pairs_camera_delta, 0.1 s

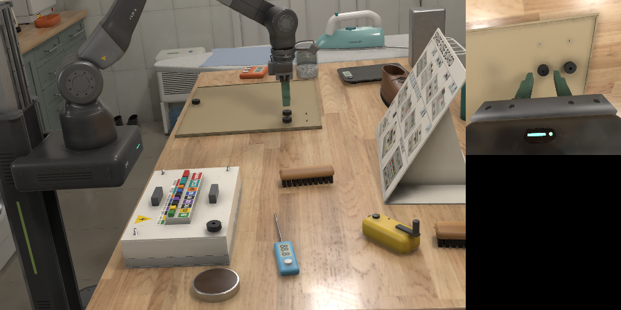R 154 -160 1766, 10 92 39, -10 39 -91, 39. Base. Camera 1460, -10 -92 -38

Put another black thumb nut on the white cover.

position x=+1 y=+18 z=+8 | base forward=+0 left=+0 turn_left=+0.0
